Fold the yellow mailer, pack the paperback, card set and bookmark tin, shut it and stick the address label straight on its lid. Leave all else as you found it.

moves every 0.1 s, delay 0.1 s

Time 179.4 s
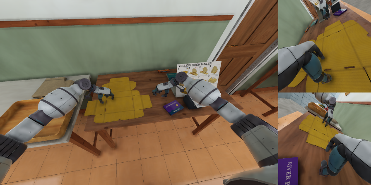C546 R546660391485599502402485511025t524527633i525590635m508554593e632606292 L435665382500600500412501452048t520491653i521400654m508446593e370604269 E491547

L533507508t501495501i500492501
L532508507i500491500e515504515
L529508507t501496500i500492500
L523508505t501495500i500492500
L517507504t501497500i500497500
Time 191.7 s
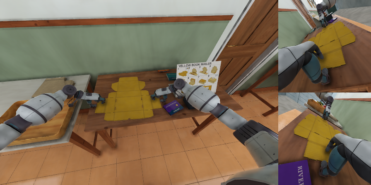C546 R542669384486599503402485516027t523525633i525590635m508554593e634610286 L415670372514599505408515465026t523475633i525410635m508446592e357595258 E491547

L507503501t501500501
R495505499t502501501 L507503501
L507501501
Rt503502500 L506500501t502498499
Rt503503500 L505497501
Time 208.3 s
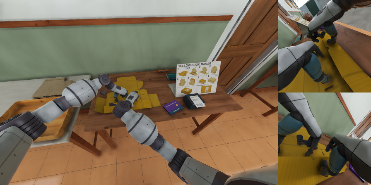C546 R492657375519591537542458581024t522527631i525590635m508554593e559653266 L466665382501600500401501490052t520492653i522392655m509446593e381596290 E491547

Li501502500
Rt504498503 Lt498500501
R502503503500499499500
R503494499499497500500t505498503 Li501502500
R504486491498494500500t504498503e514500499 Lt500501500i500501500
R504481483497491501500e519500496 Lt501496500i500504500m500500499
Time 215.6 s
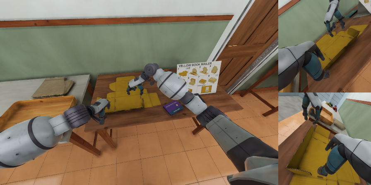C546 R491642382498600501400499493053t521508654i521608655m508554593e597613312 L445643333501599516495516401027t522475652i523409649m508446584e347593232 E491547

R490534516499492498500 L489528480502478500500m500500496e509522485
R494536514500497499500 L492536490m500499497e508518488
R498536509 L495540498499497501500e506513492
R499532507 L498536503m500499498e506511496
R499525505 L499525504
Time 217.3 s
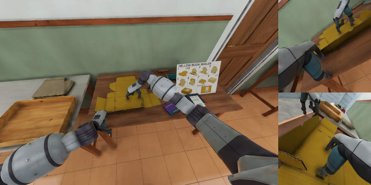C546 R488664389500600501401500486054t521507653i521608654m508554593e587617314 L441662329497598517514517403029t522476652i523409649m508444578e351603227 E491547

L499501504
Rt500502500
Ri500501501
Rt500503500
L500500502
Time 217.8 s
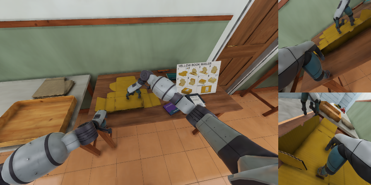C546 R488664389499600500401499486053t521507653i521608655m508554593e587617314 L441662330497598517514517403029t522476652i523409649m508444578e351603227 E491547

L501498509500499500500
L501496518500498500500
Ri501502500 L499495527
L496494530499499500500
L498494532e505502520
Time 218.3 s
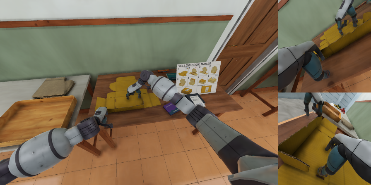C546 R488664389499600500401499486053t521507653i521608655m508554593e587617313 L440660338497599517516517403029t522476652i523409649m508444578e354605232 E491547

L502494531e508504523
L510494530e512509525
L518494528e517513526
L524495523e520515525
Ri500502499 L527497517e521515523
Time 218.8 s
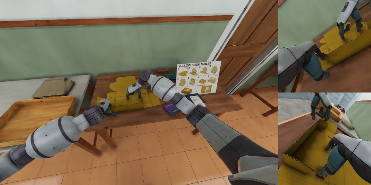C546 R488664389499600500401499486053t522507653i522608655m508554593e587617313 L447657352497599517517517403029t522476652i523410649m508444578e361610245 E491547

Rt499503501 L530499508e521516520
L531500503e520516517
Rt499504501 L530503496e519516511
L528505492e517515507
L524506487e513513502
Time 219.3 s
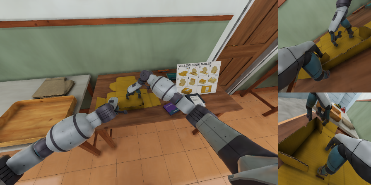C546 R488664389500600501401500486053t521508654i521608654m508554593e587617314 L461657352497599517517517403029t522476652i523409649m508444578e371617252 E491547

Ri500501501 L519507485500500500500e509511499
L513506486
L509506489
L504504494
L501502499500500500500
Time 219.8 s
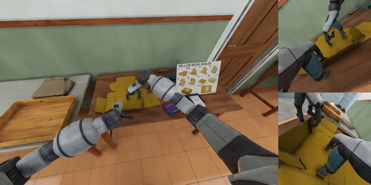C546 R488663389500600501401500486053t521508654i521608655m508554593e587617314 L468659345497598517517517403029t522476652i523408649m508444578e374621251 E491547

Rt500502500i500498500 L496496510507500501500
Rt500505500i500494500m500500497 L492490521514500502500
Rt500508500i501491500m500499496 L489486526518500503500e495497495
Rt500508500i501493500 L490484527519500503500e495497496
Rt501507500i501495500m500500496 L492486523517500503500
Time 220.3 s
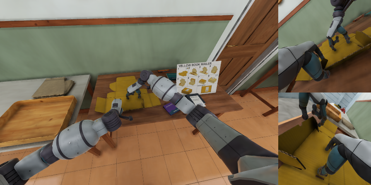C546 R488664389500600501401500485053t521507653i521607654m508554589e587617314 L464653355494592538516539409030t522477652i523408649m508444578e373620249 E491547

Rt500505500i500497500m500500496 L494490518513500502500
Rt500504500m500500496 L496494512507500501500
Rt500503500i500498501m500501498 L498496507
Rm500501500 L498493498499500500500t500502500i500496501m500500501
Rt500502500i500499500m500500502 L498489490497500500500t500503500m500500503
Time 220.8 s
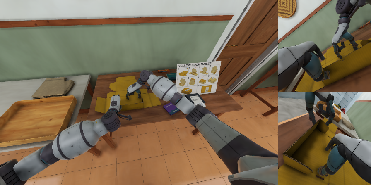C546 R488664389499600500401500485053t521508653i521607655m508555585e587617313 L462649359492587548515549414031t522478652i523408649m508444578e372620248 E491547

Rm500500503 L499491490497500500500m500501504
Rm500500503 Lt500501500m500501504
Rt500501500m500500503 Lt500499500i500501500
Ri501500500 Lt500497500i500502500m500500501
Rm500500502 Lt500496500i500503500m500500499
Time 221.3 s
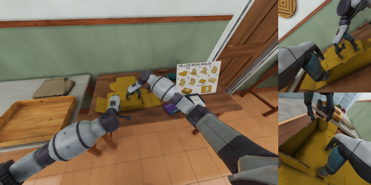C546 R488664389500600500401500485053t521507653i521607654m508554589e587617314 L462646356492588546515547413034t522480652i523406650m508445583e371620248 E491547

Li500503499m500499498
Ri500500501 Lt500496499i500503499m500499498
L500502501t500496499m500499498
Rm500500501 Lm500500498
Lt500499500
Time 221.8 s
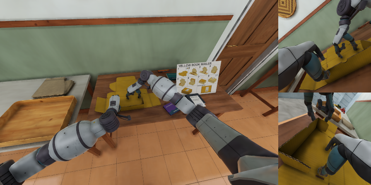C546 R488664389499600501401499485053t521508653i521607655m508554590e587617313 L462646356492588546515547413029t522476651i523409649m508444580e371620248 E491547

L499502502
Li500499500m500500499
hold
R501511501 L499495501t501492499i501506499m500500501
R500507504499498499500t500499500i500502500m500500501 L498481499t501491499i501508499m500500502e494492505
R499499505t500498500i500503500 L494468500t501491499m500500503e491486508
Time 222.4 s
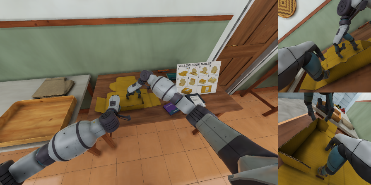C546 R488663389499600500401499484053t522508653i521608655m508554591e587617314 L462643356492588546515547413022t523472651i523414649m508445580e370619248 E491547

R499487505t499497500i500504500m500500502 L489463504t500497500i500502500m500501503e489483509
R499474502t500505500i500496500m500500501 L485472512498506500500t500498500i500501500e481475505
R500464500501500500500t500508496i500491495 L482489520496518502500t499518499i499485496m500501511e468460498
R503462501t501512489i501489490 L479504526494528504500t499514493i500489491e460449493
R508461506t502512484i502490486 L476510529493532504500t501508485i501494487e462444495
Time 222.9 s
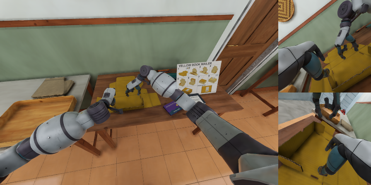C546 R488651390500600501401500483042t522515649i522600650m508554593e588612317 L455633362498590543495543410032t522479649i523407644m508446590e358603250 E491547

R515468512499500502500t502507487i503492485 L477510529494531503500t502497484i501500492e469446501
R522480517499500504500t501505490i501496492 L480508527495528502500t502497490i501503496
R527493519498500505500t500504495i501496495 L483508524495526502500t501495495i500499500
R525499517499500504500t500509496i500497501m500500499 L486506520495522501500t500489496i501507498m500500498
R520501514499500503500t500501500i500501500m500500501 L487505517496518501500t499499499i500501499m500500501
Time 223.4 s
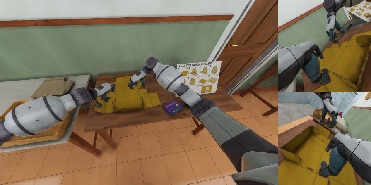C546 R498641398494600499402494483026t524526634i524591636m508554593e592608319 L446637374510594533452533419025t524473633i525409636m508446592e348579254 E491547

R515503511500500502500t501500500i500499499m500500501 L489506514496516501500t499501501i500502499m500500501
R514503511500500502500t501501502i501496498m500500499 L490505514497515501500t500504501i500498500
R515503511500500502500t500499500i500500499m500500499 L490504514497514501500
R515504511499500502500t500502499i501498499 L490505514497513501500
R514504510499500502500t500499499i500501500m500500501 L490504514497513502500e507495516
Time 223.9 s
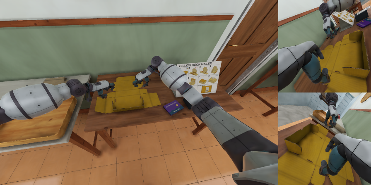C546 R506642403490600498402490483025t524527634i525590635m508554592e593607319 L441639381515596525432528433025t524474633i525410635m508446593e348564264 E491547

R513504510500500502500t500499499 L491505513496513502500e510512512
R512504510500500502500 L492505512496514502500e512521511
R514507511500500502500 L490506516496517502500e517528516
R517514513499500503500 L486510522495524503500e527532527
R518521514499500503500 L484514525494529504500
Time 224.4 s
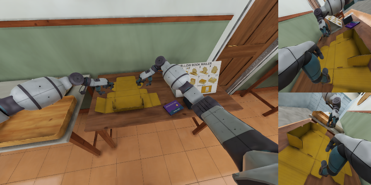C546 R513645409486599497402486483025t524526633i525590635m508554593e593606320 L436642389517598514414521454025t524474633i525410635m508446593e356575272 E491547

R514524512 L485517526494530504500
R508526507 L488524522495524504500
R504525504 L490533516497513502500
R502522502 L492536510499504502500
R501520501 L494536505e515512508
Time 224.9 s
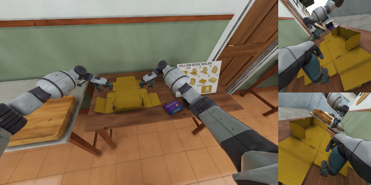C546 R517657413484599497403484483025t524526633i525590635m508554593e590607320 L430655397517599502403517483026t524474633i525410635m508446593e373583289 E491547

R500515500 L497526503e510507505
L498515501500500501500
R500503500 L500505500
hold
hold
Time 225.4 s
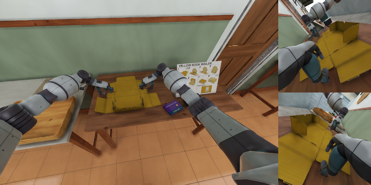C546 R517662413484599497403484483025t524526633i525590635m508554593e589608320 L429662398516599502403516483026t524474633i525410635m508446593e376585291 E491547

hold
hold
L500500500
R501499499 L500499499
hold
hold
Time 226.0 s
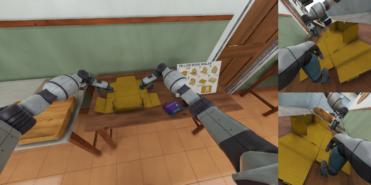C546 R517661413484599497403484483025t524526633i525590635m508554593e589608319 L429662398516599502403516483026t524474633i525410635m508446593e376585291 E491547

hold
hold
R498511500 L502510500
R497520500 L504520499
R497524499 L505524499
R498517501 L503518500
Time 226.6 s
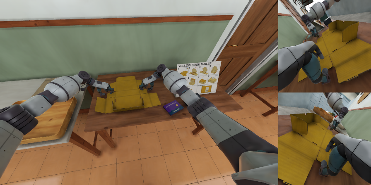C546 R516666413484599497403484483025t524526633i525590635m508554593e587609319 L430667398516599502403516483026t524474633i525410635m508446593e378588291 E491547

R496509500 L504509500
R494505498 L506505500
R493505498 L508504501
R493505499t500499501 L507504502
L506504502
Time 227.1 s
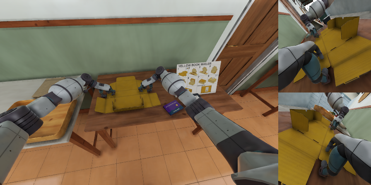C546 R514669413485599497403485483026t524526632i525590635m508554593e585610320 L432670399515599502403515483026t524474633i525410635m508446593e379590292 E491547

R494505499t500500501
R495503500 L505503501
R495502500t500502501 L505501501
R496500500 L505499501
R496497499t499503500 L505496501t500498500e497496500
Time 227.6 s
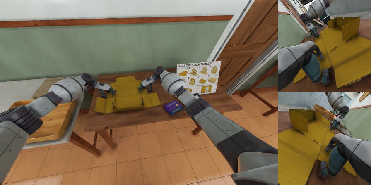C546 R514668413486599497402485483027t525524634i525590635m508554593e585610320 L432669398515599502403515483027t524476634i525410635m508446593e379589292 E491547

R496494499 L505493501
R495491499t499504499 L504490501t500497499
R495488499t499505498 L505488500t499496498
R494488499 L506488500t499495497
R492488499t500506497e502495502 L508488500
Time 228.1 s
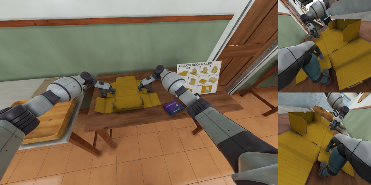C546 R513664412485599497403485484028t524523635i525590635m508554593e587609319 L433665398515599502403515483028t524477635i525410635m508446593e377587291 E491547

R490487498 L509487501t500494497
R488485498t500507497 L512485502
R486485497t500507497 L514485502
R486484498t500501499 L514484503t500497499
R485483498500500501500t500497501 L514483503500500499500t499500500
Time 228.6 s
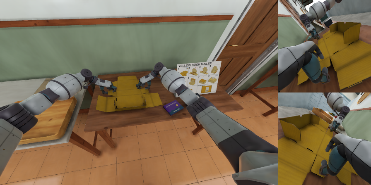C546 R509657411485599497403484483022t524530632i525590635m508554593e587608320 L437658399516599502403516483023t524471632i525410635m508446593e377584292 E491547

R480486497500500504500 L520486503501500496500t500502501
R477490496499500508500 L523490504502500492500t500503501e505504502
R473496495498500512500 L527496504502500489500
R472501496498500513500 L528501505502500487500t500502501
R475509496498500513500 L526509504502500486500
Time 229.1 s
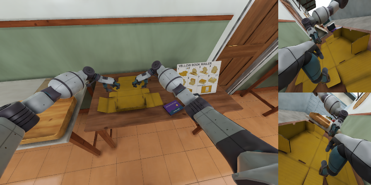C546 R497652410473596496405473484025t524527633i525590635m508554593e582611320 L449652401527596504405527484025t524473633i525410635m508446593e380588294 E491547

R478513496497500513500 L521513504502500486500
R484515497498500513500 L515515502502500487500
R489515498498500513500 L511515502503500488500
R492513499498500511500 L508513502503499489500
R492509499499500510500 L508510501502499490500
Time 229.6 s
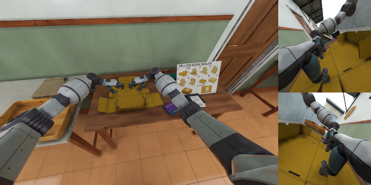C546 R488658408452587491414452485025t524526633i525590635m508554593e573616317 L459658403548588508414548485026t524474633i525410635m508446593e389599293 E491547

R493506499499500508500 L507507501501500492500
R494507498499500506500 L506506501501500494500
R496506499 L505506500e506503502
R497505499 L504505500500500499500e502500502
hold
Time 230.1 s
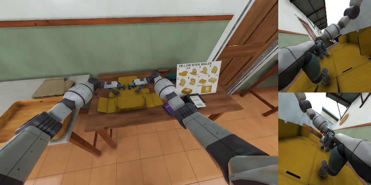C546 R484661407443582490419443486025t524526633i525590635m508554593e569618317 L462662403557582510419557486026t524474633i525410635m508446593e393603293 E491547

R499502499
hold
hold
L500501500
R503497499500500498500 L498498500500500502500t500499500
R508492498501500494500 L494491499499500506500t500497499i500503499m500500499
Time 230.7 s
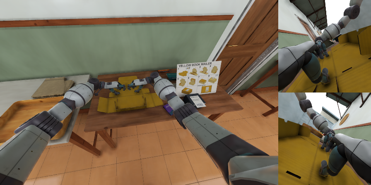C546 R484661407444582490419443486025t524526633i525590635m508554593e570618316 L463662403557582509419557486026t524474633i525410635m508446593e393603293 E491547

R512486497502500490500 L488483498498500511500t501491498i501508498m500500496
R514483496502500486500 L485479497498500515500t501484496i502515495
R514484495502500486500e526491501 L483483498495501519500t500501501i500499501m500500501
R515487496502500488500 L482494501490502523500t499503502i499498503
R515491497501500491500 L481502505486502525500t499504502i499498503
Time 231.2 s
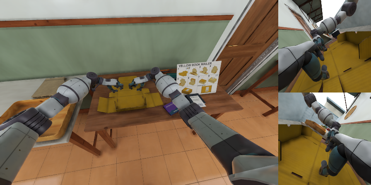C546 R491655406461592493409461484025t524526633i525590635m508554593e581615317 L455655402535593504408536484013t524465632i526418633m508446591e385589296 E491547

R515493497501500492500 L482507507485502527500e519462534
R512493487501500493500t500497501i499503501 L484505505488502522500t500496500i500505500
R506492469501500495500t498493507i498507507 L489501502494501513500t500496500i500504500
R494501452502500489500t497490513i497510512 L493500498i500505500
R478515442503499476500t497490516i497511516 L496498498i500504500
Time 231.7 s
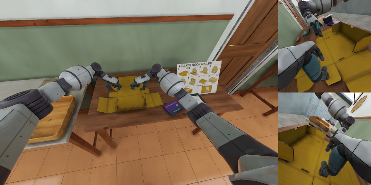C547 R496651397473596496405473484032t523522637i523595640m508554593e592617310 L445657403502599486401500483011t524464633i526420635m508446593e390578305 E491547

R470525451504499474500t499492513i499507512 L497498500t500495500i500505500
R474527474502500485500t502496508 L496501501t500498500i500505500
R486525493t501498503i500500502 L496502501t500498500i501505500
R495519501499500500500t502500501 L497501500t500497500i501505500
R500513501t501499500 Li501505500
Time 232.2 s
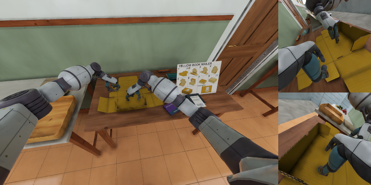C546 R488663381500600500401500483046t522512653i521604654m508554593e590619310 L444657403502599486401500483003t524460633i527427635m508446593e390578305 E491547

R501510499 L499499499t500496500i500505500
R500511499t499499500 Lt500496500i500505500
Rt498499500 Lt500496500
R501511500 Lt500495500
Rt498500500 Lt500495500
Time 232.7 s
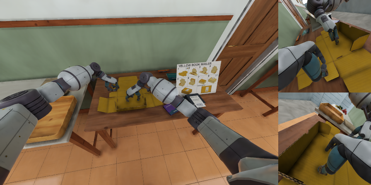C546 R487663382500600500401500483047t522511653i521603654m508554593e590619310 L443657403502599487401500483000t524455634i528434636m508446593e389578306 E491547

Ri501501501 Lt500495500
Lt500499499i500502499
Lt501494496i501507496m500500498
Rt498500500 Lt501497498i501504498m500501496
Ri501502500 L499501503t500499499i500502499
